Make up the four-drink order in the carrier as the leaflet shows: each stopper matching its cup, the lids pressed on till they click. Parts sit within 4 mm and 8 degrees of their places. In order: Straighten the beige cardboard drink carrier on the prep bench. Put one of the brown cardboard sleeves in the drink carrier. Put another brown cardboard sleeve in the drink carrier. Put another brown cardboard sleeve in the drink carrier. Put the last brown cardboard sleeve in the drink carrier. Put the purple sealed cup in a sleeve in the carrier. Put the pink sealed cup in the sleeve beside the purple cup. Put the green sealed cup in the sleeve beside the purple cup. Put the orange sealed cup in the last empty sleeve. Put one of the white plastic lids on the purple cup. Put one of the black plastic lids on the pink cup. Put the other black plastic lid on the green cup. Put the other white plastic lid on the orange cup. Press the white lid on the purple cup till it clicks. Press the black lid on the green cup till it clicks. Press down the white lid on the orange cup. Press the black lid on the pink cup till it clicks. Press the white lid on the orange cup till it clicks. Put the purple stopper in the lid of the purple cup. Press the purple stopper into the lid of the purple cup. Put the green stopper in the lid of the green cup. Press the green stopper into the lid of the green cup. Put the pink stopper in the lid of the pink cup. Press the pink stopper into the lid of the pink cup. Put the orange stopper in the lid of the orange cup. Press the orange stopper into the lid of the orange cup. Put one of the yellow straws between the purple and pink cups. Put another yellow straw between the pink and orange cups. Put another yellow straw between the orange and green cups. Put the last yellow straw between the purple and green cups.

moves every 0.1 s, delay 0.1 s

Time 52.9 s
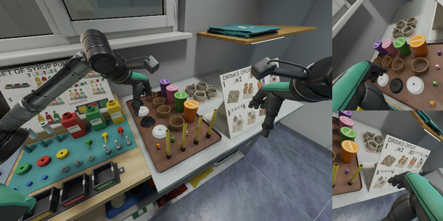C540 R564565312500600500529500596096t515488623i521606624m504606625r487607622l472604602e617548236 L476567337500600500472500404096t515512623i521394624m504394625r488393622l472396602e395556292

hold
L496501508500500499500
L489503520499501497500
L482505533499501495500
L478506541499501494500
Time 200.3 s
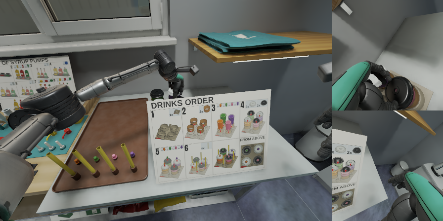C540 R591565294501600500569499572096t515488623i521606624m504606625r487607622l472604602e622542210 L510586376500600500460500408044t515483625i523424626m506424625r490459566l479460559e427548311

L499515502
L498517502
L497521502i500498500
L496524503i501498500e499505499
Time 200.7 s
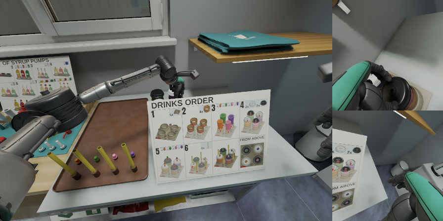C540 R591565294501600500569499572096t515488623i521606624m504606625r487607622l472604602e623542211 L511589377501600502460502409044t515484625i523425625m506424625r490459566l479460559e428550311

L496526503t501498500i501497500m500499501
hold
Lt500497500i501496501
Lm500498502
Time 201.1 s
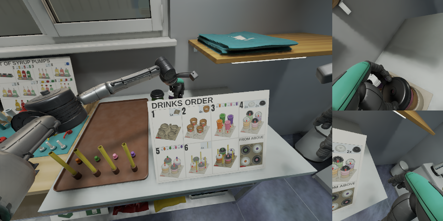C540 R592565294501600501569499572096t515488623i521606624m504606625r487607622l472604602e623543212 L511590378502600502459503409044t515485624i524426625m507425624r490459566l479460559e428550312

Lt500495500i500499501m500500501
L497526502t500491499i500502500m500503500r500500498l500500498
L497527503t501487499i499504500m499504500r500500497
L496528502l500500497
L496527502t501488499i500503500r500500497
Lt501490499i500502500m500501500r500500497l501499498
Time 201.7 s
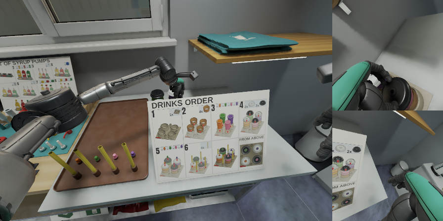C540 R592565294501600501569499572096t515488623i521606624m504606625r487607622l472604602e623543212 L512590378502600502459503409041t515484624i523426625m506428624r490459563l479460557e428550312

Lt501493499i500502500m500499500l501499498
Lt500495500i500500501m500498501r500500497l500499498
L496519502t500496500r500499498
L496505502m500497501r500499500
L497490502i500500501l500501501
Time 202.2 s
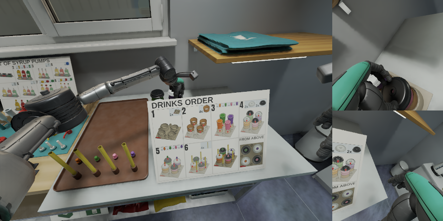C540 R591565294501600501569499572096t515488623i521606624m504606625r487607622l472604602e623543211 L511589378502600502460502409041t515483624i524426625m506428624r490459559l478459554e428550312

L497473502t500498500r500500502l500501502
L499469500i500499500r500501502
L499482498t500502501i500498500m500498501r500500502l500500502
Lr500500502
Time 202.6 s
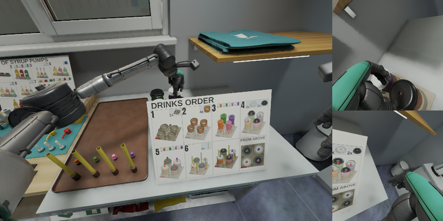C540 R591565294501600500569499572096t515488623i521606624m504606625r487607622l472604602e622542210 L510581377500600500460500408040t515481624i524425625m506425625r490459561l478460556e428546311

Lr500500502l500500502
Lr500500502
Lr500500502l500500502
Lr500500502
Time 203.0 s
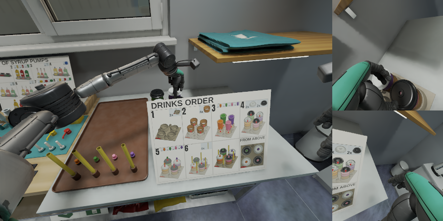C540 R591565294500600500569500572096t515488623i521606624m504606625r487607622l472604602e622542210 L510580377500600500460500408044t515483625i524424625m506424626r490459564l478460558e428546311

Ll501500501
L500501500r500501501l501501501
hold
hold
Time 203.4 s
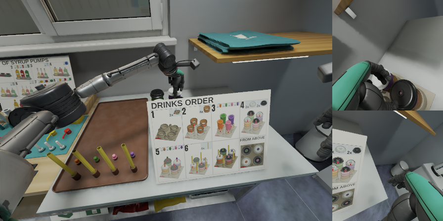C540 R591565294501600500569499572096t515488623i521606624m504606625r487607622l472604602e622542210 L510581377500600500460500408044t515483625i524424625m506424626r490460566l479461559e428546311

hold
L488501498499501498500t500503500i500497500m500497500
L475503496499502497500t500508500i500492500m500492500e473501492
L466504495500502496500t500513500i500487500m500487500
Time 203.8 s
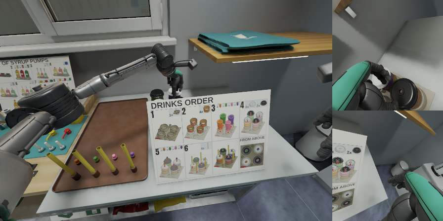C540 R591565294500600500569500572096t515488623i521606624m504606625r487607622l472604602e622542210 L507581377501600500459500409047t515484625i524422626m506422626r490460566l479461559e426546311

L466503494500502496500t500516500i500484500m500484500
L467504495499502496500t500516500i500484500m500484500
L468504495499503496500
L468504495499503496500t500505499
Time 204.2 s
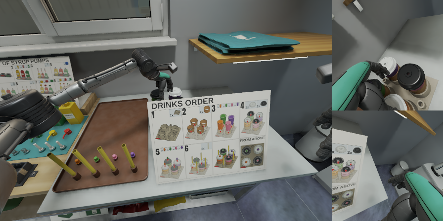C540 R592565294500600500569500572096t515488623i521606624m504606625r487607622l472604602e623542210 L494583375507600499456502410086t515504625i524402626m506403626r490460566l479461559e413548306

L470503495499502497500
L481502497499501498500
L493501499
hold
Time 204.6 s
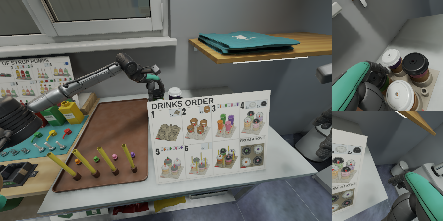C540 R592565294501600500569499572096t515488623i521606624m504606625r487607622l472604602e623542210 L485584373511599498454503411091t515506624i524400626m506400626r490460566l479461559e403549300

hold
hold
L500512499
L500524499
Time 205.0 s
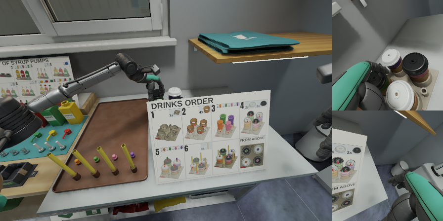C540 R592565294500600500569500572096t515488623i521606624m504606625r487607622l472604602e622542210 L485584373511599497454503411091t515506624i524400626m506400626r490460566l479461559e402549300

L501527499
L501520500e499503499
L501511499
L500504499
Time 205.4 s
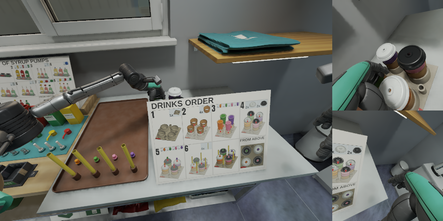C540 R591565294500600500569500572096t515488623i521606624m504606625r487607622l472604602e622542210 L485594373511599497454503411091t515506624i524400626m506400626r490460566l479461559e402551299

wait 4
L500499500
hold
hold
Lt500493501i500505500m500505500
Lt500488501i500510500m500510500
